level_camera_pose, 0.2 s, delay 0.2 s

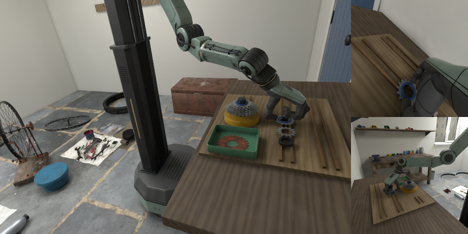R 353 427 667, 1 100 1, 98 0 -19, 30, tips 22 22 129, 22 90 131, 8 52 88, -13 48 78. Base. Camera 1298, -6 48 88, 99 12 0
R588607417501600501598500481030t500500500i500500500m500500500r500500500 B500500500

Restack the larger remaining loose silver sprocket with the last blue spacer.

R588600418501600501598500481030m500500501r500500501
